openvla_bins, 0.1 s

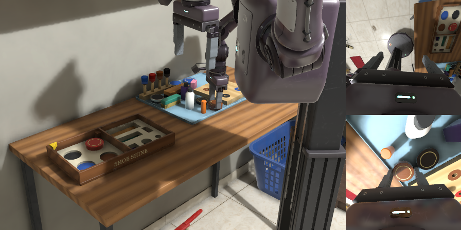R 167 -51 1686, -1 89 45, -28 -43 86, 58. L 49 -135 982, -1 89 45, -56 -37 74, 110. Base. Camera 734, 1 -90 -44

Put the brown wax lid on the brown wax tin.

128 128 128 128 128 128 170 128 128 128 128 128 128 255 128 128 128
